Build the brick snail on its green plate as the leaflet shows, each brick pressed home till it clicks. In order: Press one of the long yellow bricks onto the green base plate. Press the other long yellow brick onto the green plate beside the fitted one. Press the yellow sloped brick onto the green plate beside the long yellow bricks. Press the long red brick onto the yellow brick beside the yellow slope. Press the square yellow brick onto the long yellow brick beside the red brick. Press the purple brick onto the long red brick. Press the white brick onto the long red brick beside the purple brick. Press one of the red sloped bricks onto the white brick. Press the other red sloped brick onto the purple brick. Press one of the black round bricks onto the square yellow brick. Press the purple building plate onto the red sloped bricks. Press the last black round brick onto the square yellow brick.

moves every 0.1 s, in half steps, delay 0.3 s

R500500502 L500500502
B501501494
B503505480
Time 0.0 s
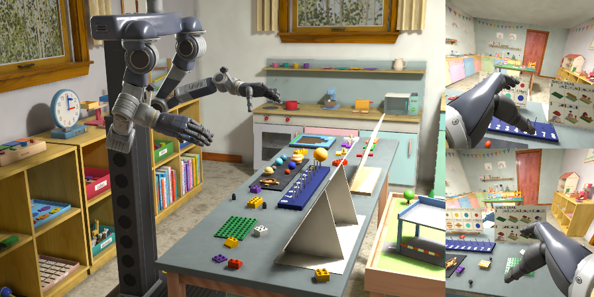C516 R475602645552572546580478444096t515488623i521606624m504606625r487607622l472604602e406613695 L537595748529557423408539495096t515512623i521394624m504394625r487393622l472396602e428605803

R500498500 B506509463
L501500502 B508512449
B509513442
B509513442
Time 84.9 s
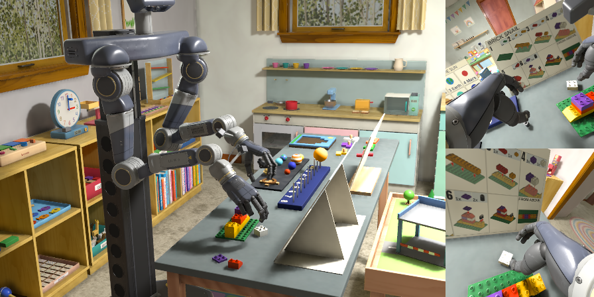C516 R522659624534593516553495415047t515516624i524577625m506578625r490540566l479539560e418634661 L531645676515593467411527538046t515484624i523423626m506423625r490459566l479461559e442629750

L570482575506500491500
R498502500 L572484575508498494500
L575484574509498496500
L575486572509500498500
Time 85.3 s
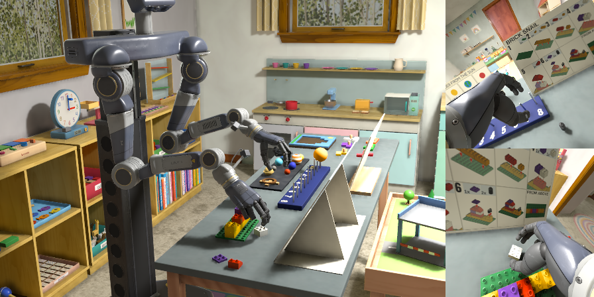C516 R523664628533593518554497416047t515516624i524577625m506578625r490540566l479539560e418634662 L547640693522593471414532538046t515484624i523423626m506423625r490460566l479460559e449632749

L575490572508500500500
L575492572510498500500
L578494570512498501500
L578498568512500503500e585490531
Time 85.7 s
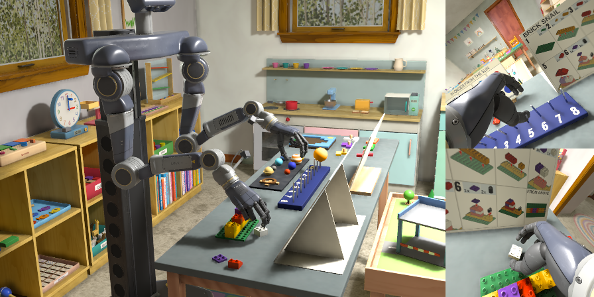C516 R523664628533593518554497416047t515516624i524577625m506578625r490540566l479539560e417634662 L564637710525594477414533540046t515484624i523423626m506423625r490460566l479460559e464634749

L578506568511500505500
L578512568513498507500
L577522564516500510500
L574532561518500511500
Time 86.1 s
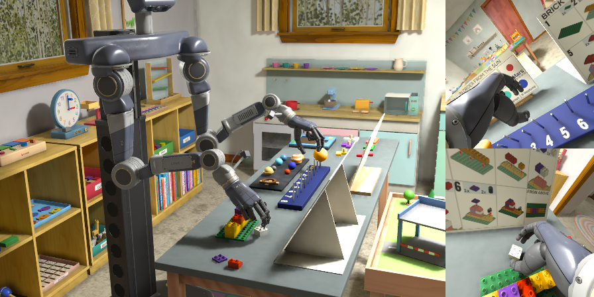C516 R523664628533593518554497416047t515516624i524577625m506578625r490540566l479539560e417634662 L582636725524596485414528542046t515484624i523423626m506423625r490460566l479460559e483634754

L565548553516500512500
L555562544513500513500
L538568530512500511500
L521566517510500509500
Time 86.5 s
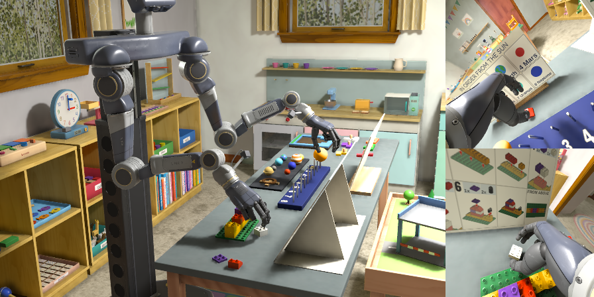C516 R524664628533593518554497416047t515516624i524577625m506578625r490540566l479539560e417634662 L600641740516599496412516545046t515484624i523423626m506423625r490460566l479460559e500628760

L509558506
L502548500504500501500
L498534500
L498520500
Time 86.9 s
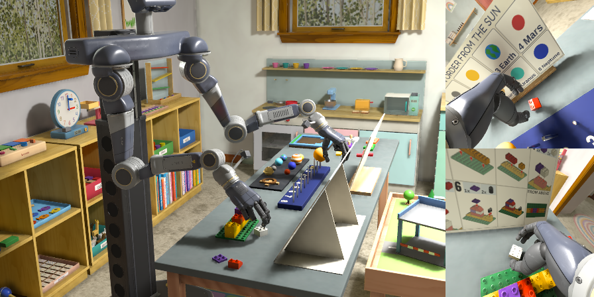C516 R524664628533593518554497416047t515516624i524577625m506578625r490540566l479539560e417634662 L609654748507600504411504546046t515484624i523423626m506423625r490460566l479460559e509623762

L498510501
hold
hold
hold
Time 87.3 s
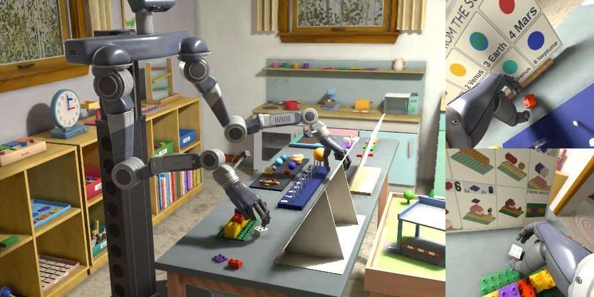C516 R523664628533593518554497416047t515516624i524577625m506578625r490540566l479539560e417634662 L610664749505600506411502546046t515484624i523423626m506423625r490460566l479460559e509623762

hold
L497496497
R497498497
L497496497
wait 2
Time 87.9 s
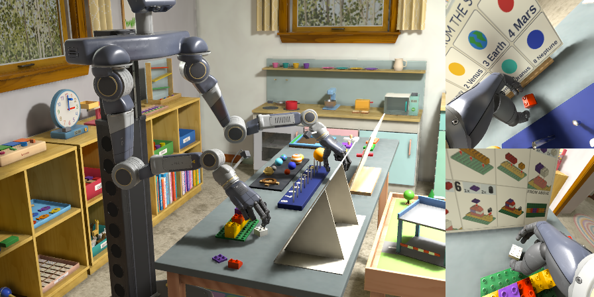C516 R523664628533593518554497416047t515516624i524577625m506578625r490540566l479539560e417634662 L610665749506600506411502546046t515484624i523423626m506423625r490460566l479460559e508623761

R499504496t500502500i499499500m500498500
R502510492t501504500i499498500l500500499
R502520492502500499500t501509499i499496500m500496499r500500498l500500498
R501528494t500501500i501500500m500499500r500500501l500499500
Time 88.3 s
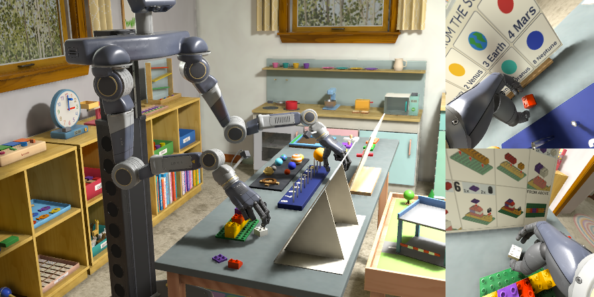C516 R523664628533593518554497416047t515516624i524577625m506578625r490540566l479539560e417634662 L610664748506600506411502546046t515484624i523423626m506423625r490460566l479460559e508623761

R499528498i500501500m500501500r500500501l500500501
R498522500t500502500i500496500m500497500r500500501
R498514500t500504500i500492500m500495500
R498508500i500495500
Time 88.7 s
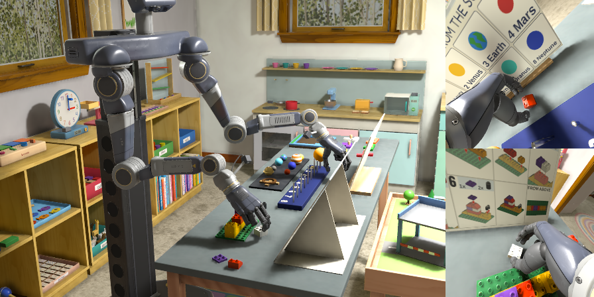C516 R524668627533592519554498416038t515521624i523574625m506575625r490540565l479539559e418634662 L610664748506600506411502546046t515484624i523423626m506423625r490460566l479460559e508623761

R498504500t500503500i500495500m500495500
Rt500503500i500496500m500495500
Rt500499500i500499500m500500499
Rt501515497i499493498m500495498r500500498l500500498
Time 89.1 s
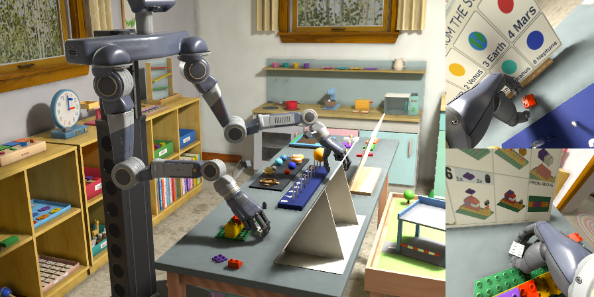C516 R524672626533592519554498416032t515523624i524569625m506571625r490540566l479539560e417634662 L610664748506600506411502546046t515484624i523423626m506423625r490460566l479460559e508623761

Rt503530490i498486495m499488495r500500497
Rt504538484i497481493m499482493r500500497l501500497
Rt504536485m499483493r500500497
Ri498480493m500482493r500500497l501501497
Rt503533487i499481494m500484494r500500497
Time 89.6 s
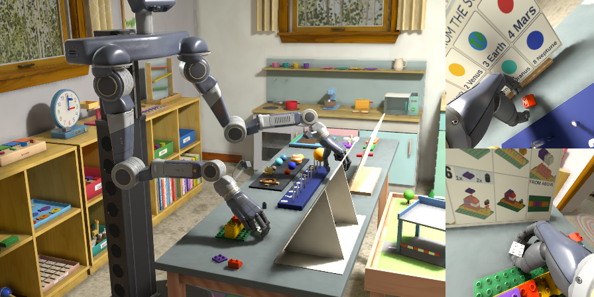C516 R524673626533592519554498416027t515526624i524567625m506567624r490540565l478539558e417634662 L610664748506600506411502546046t515484624i523423626m506423625r490460566l479460559e508623761

Rt503530489i499483495m499485495r500500497l500500498
Rt502525491i498486496m499488495r500500497l500500498
Rt502521494i498488497m499490497l500500498
R498498500t501516496i498491498m500492498r500501498l500501498
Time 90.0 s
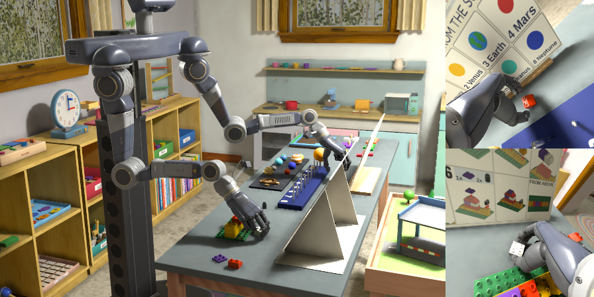C516 R524673626533592519554498416026t515526624i524567625m507567624r490540561l479540555e417634662 L610664748506600506411502546046t515484624i523423626m506423625r490460566l479460559e508623761

R496490499t501515496i499491498m500493498l500501498
R496478501t501514497i499492498
R491460502499494498500t501514496r499501499l500501499
R486446505499488496500t501518495i499491497m499492497
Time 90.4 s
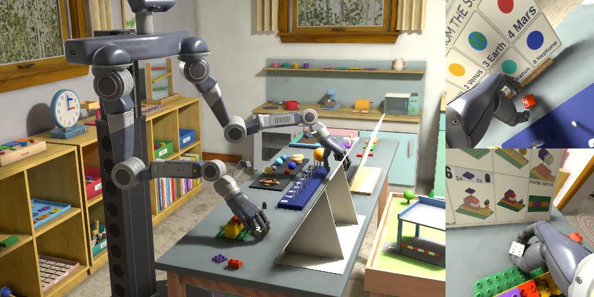C516 R524673626533592519554498416027t515526624i524567625m506567625r490540558l479540553e417634662 L610664748506600506411502546046t515484624i523423626m506423625r490460566l479460559e508623761

R478448507500480492500t501519495r500501499
R471454509501474488500t502521494i499489497m499490496r500502499
R465462510501470488500t502523493i498488497m500489496
R464470512501466486500t502525492
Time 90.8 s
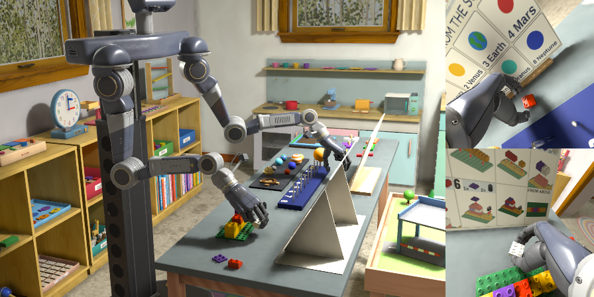C516 R523665627534592520558497418027t515525624i524567625m506567625r490541557l478542551e416635662 L610664748506600506411502546046t515484624i523423626m506423625r490460566l479460559e508623761

R464478514501466486500
R464484512501466486500t502524493
R466488512503468488500t502523493
R469492511505472489500m499490496
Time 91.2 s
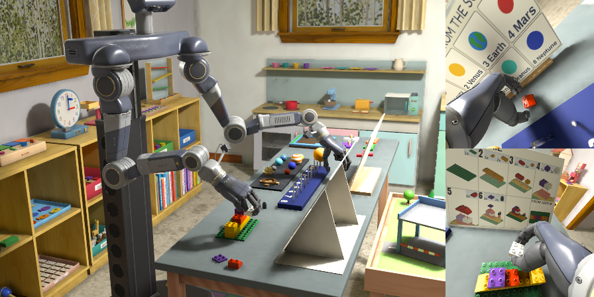C516 R516656630537589529574491433026t515525624i523567625m506567625r490543556l478542551e409635664 L609664748506600506411502546046t515484624i523423626m506423625r490460566l479460559e508623761

R473498508505476489500t502521494i499489497
R476504507502480490500
R480514506501486494500t502520494i499490497m500491497
R486522507503490497500
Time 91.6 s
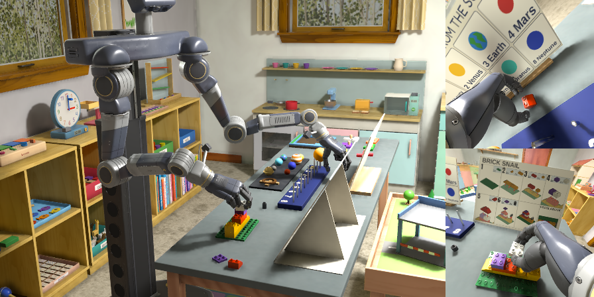C516 R509653633537584539586484452026t515526624i523567625m506567625r490543556l478542551e404634666 L610664748506600506411502546046t515484624i523423626m506423625r490460566l479460559e508623761

R491520504
R494516499
R496510499
R498506500
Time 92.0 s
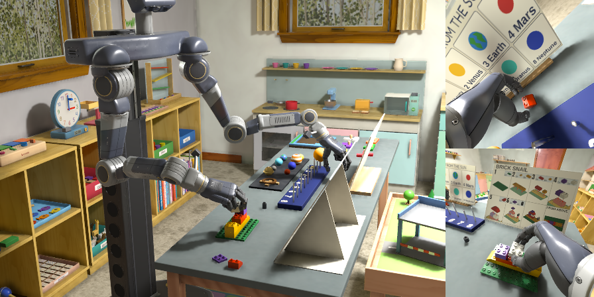C516 R505656635536582545591480462026t515525624i523567625m506567625r490543556l478542551e403634667 L610664748506600506411502546046t515484624i523423626m506423625r490460566l479460559e508623761

hold
R498500500
R498500500
hold
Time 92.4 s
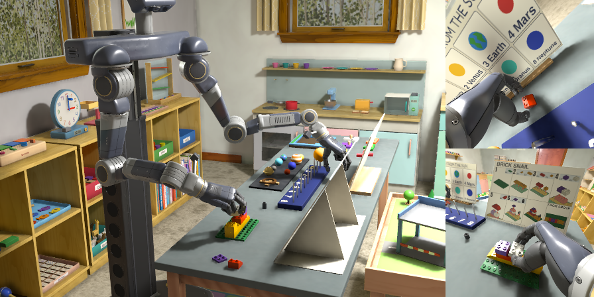C516 R505659635536582545591480463026t515525624i523567625m506567625r490543556l478542551e402634668 L610664748506600506411502546046t515484624i523423626m506423625r490460566l479460559e508623761

hold
R499504504499500498500 L500500500498502500500t500499500i500501500
R501508506497500497500 L502504499498506500500t500495500i500503500m500502500r500500499
R503506505 L504514499498506500500t500499500i500501500m500500501r500499500
R503502503 L505526497500506502500m500501500r500499500
R503500503 L503528497t500501500r500500501
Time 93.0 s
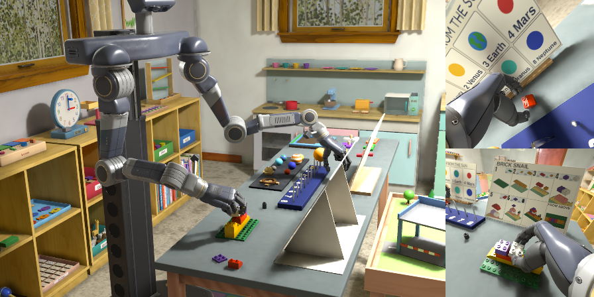C516 R505659635537582545591480463026t515526624i523567625m506567625r490543556l478542551e402634668 L610664748506600506411502546046t515484624i523423626m506423625r490460566l479460559e508623761

R503500503500500502500 L500526500500502500500t500496500i500505500m500505500
R505500503493500513500 L498520500t500490500i500510500m500511500
R507502506488500526500t502525492i499487496m500488495 L496510499t500495499i500503499m500502499r500500499
R507502506487500530500t504537484i498481493m499482492 Lt501482496i499509498m500508497r500500497l500500499
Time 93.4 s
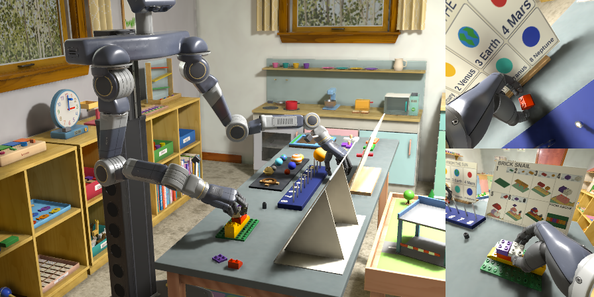C516 R506660636537582544590479463026t515525624i523567625m506567625r490543556l478542551e402634668 L611669748505600505414502550043t515482624i523424626m506424625r490459566l479460559e510622761

R505502503487500528500t504539483i497480493m499481492 L498500500t501494499i500505499m500505499r500500499l500501500
R504508501491500519500t505540482i497479493m499480491 Lt502481495i499514497m499513497r500500498l500500499
R500514500 Lt504467487i498520494m499519493r500500497l500500497
R498520500 Lt504462484i497520493m499519492l501500497
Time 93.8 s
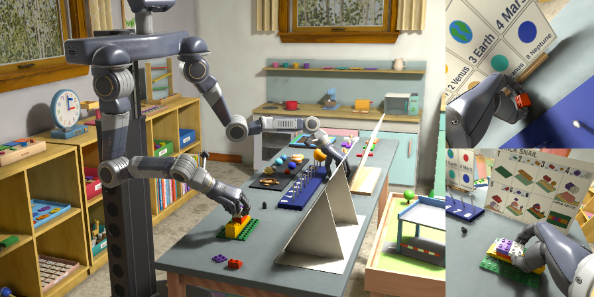C516 R507661637523590537593491464026t515526624i524566625m507566625r490543556l478542551e406635665 L611673748505600505414502551029t515474623i523431625m506430624r490460565l479460559e510622761

R496522499 Lt504463484r500500497l501499498
Lt504466486i498518494m499517493r500500497l501499498
R498522501 Lt503469488i499517495m500515494l500500498
Lt502473491i499515496m500513495r500500497l500500498
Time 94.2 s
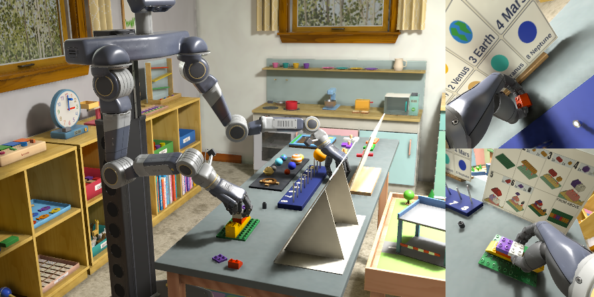C516 R508662637516593534593497464025t516526624i524566625m507566624r490543556l478542551e409635664 L611673748505600505414502551025t515474624i523433625m506433625r490460562l479461556e510622761

Lt502477493i499512497m500511496l500500498
Lt501481494i499511497m500510496r500499498l500499498
Lt501484496i499509498m500508497
Lt501486497i499508498m500507498r499499499l500499499
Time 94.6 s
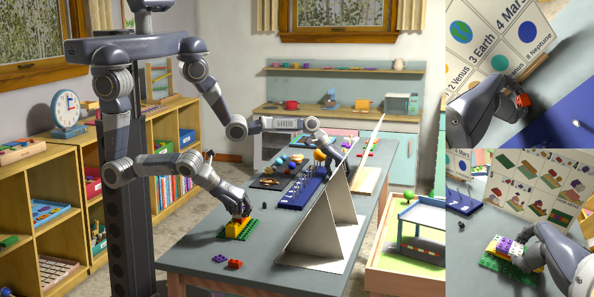C516 R508662636517593534593496464025t517526624i524566625m507566624r490543556l478542551e409635664 L611673748505600505414502551026t515474624i524433625m506433625r491460559l479460554e510622761

Lt501485496m499508497r499499499l500499499
L500502500t501483495i499509498
L502502499t501481495m500509497r500499499
Lt502479494i499511497m500510496r500498499
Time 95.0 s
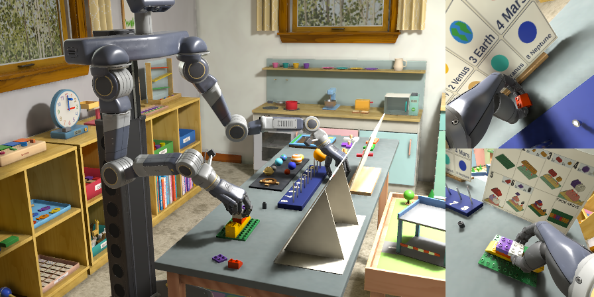C516 R508662636517593534593496464025t517526624i524566625m507566624r490543556l478542551e409635664 L611673748505600505414502551027t515475624i524433625m506433625r490459557l478458551e510622761

Lt502478493m500511496
hold
Li498511497
R498518501t501522494i498489497m499490497 L500496498
R498514501t499500500i500499500m500499500 L499486498
R498510501t500499500i500501500m500501500 L498466493499500496500
R496506501t500498500i500503500m500503500 L493446486496500493500
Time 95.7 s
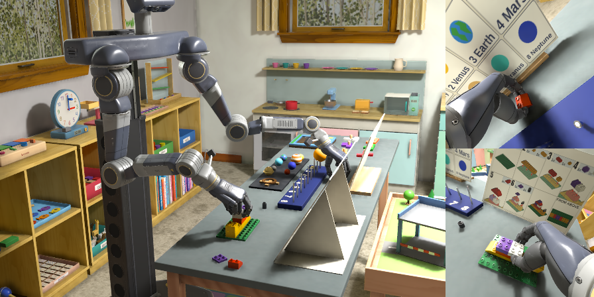C516 R508662636517593534593496464025t517526624i524566625m507566624r490543556l478542551e409635664 L611673748505600505414502551026t515474624i524434625m507433625r490457556l478458551e511622761

R496500501t500498500i500504500m500504500 L483432469492498490500e479512501
R496494501t500493500i500508500m500508500r500499502l500499501 L471426448491498487500
R496490499t499492500i500508500m499508501r500497503l501497503 L459434432489498487500
R497484497499500498500t499495500r500499505l500499504 L449448422489498487500
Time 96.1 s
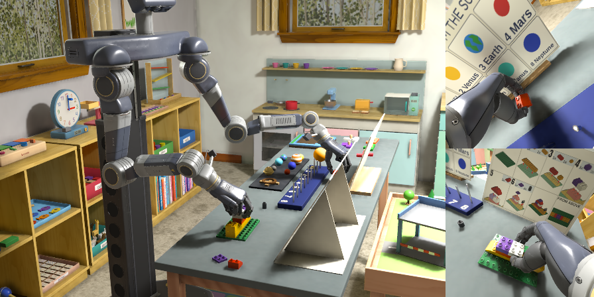C516 R508663636515593534593498464031t517523624i524569625m508569625r490543556l478542551e409635664 L611664745509600503414506550026t515474624i524433625m507433625r490457556l478458551e509623761

R495474486496502493500i499502500r500499503l500499503 L444460417490498489500
R491466471491502487500r500500502l500501504 L440468416490498491500
R484464449484502482500r500500502l501499504 L436474415491498494500
R479464427478504478500t499501500r500500502l501499504 L436478417493498496500
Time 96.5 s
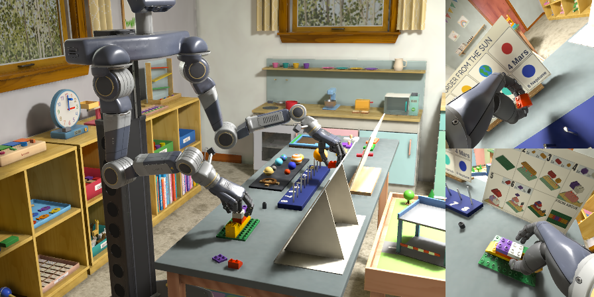C516 R507660636516593534593497464046t516516624i524577625m507576625r490541559l478540554e409635664 L603652732518598496414517548026t515474624i524433625m507433625r490457556l478458551e499628758

R476468412476506482500r500500502 L433482418494498499500
R477474406477506486500r500500502 L431486418496498499500
R477478406478506489500r500500502 L431488418496498501500
R477480406480508491500r500500502 L431490420496498501500
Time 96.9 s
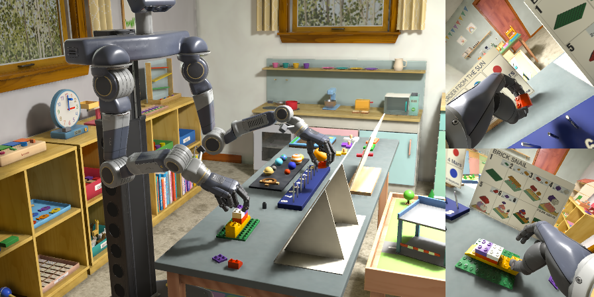C516 R504652622530593520590478463046t515516624i524577625m507577626r490541563l479539559e407635665 L588646711523597489414525545026t515474624i524433625m507433625r490457556l478458551e488633753

R478482404481508495500 L429492421497498503500
R478484404482508500500 L428494423497498505500
R479488407483510502500 L428496423499498506500
R480490411485510504500r500499501 L426496423498498508500
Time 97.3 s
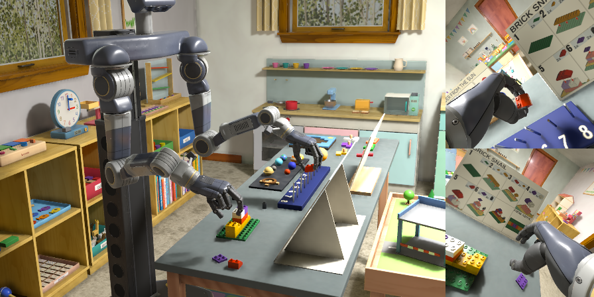C516 R500648603538593504587466463046t515516624i524577625m507577626r490541565l479539560e411635664 L574643695523596487413526543026t515474624i524433625m507433625r490457556l478458551e480634750

R483492418486508505500 L426496424498498510500
R484494430489506503500 L425500426500498510500t503479494m499511496
R485496443489506502500e528492478 L423502428502498511500e542492479
R488498456490504500500 L423502428501496513500
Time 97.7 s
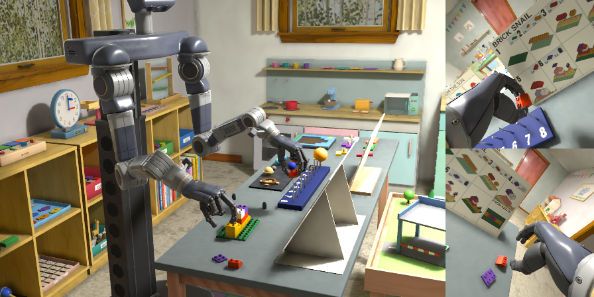C516 R495645579536593489585463462046t515516624i524577625m507577626r490540566l479539560e420634657 L556642675518597486411522541026t515474624i524433625m507433625r490457556l478458551e480634749

R493498469494504501500 L424504430502496517500
R494498480496504499500 L422506432502498519500
R498500491 L421510436504498519500t501480494i499510497m499510496
R499498498498500500500 L422512440503498521500
